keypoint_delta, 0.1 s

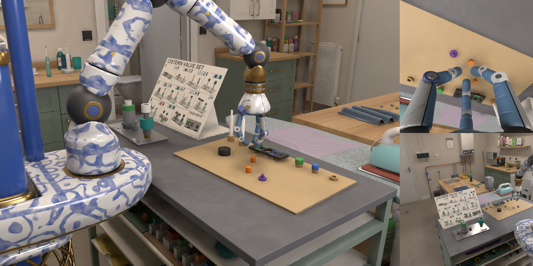R 157 383 1070, 1 100 1, -50 0 86, 20, tips 0 -18 147, 16 9 147, -15 9 146. Base. Camera 503, 0 32 95, 100 0 0

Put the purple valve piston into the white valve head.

R525533475503500495500501504t500500500i500500499m500500500
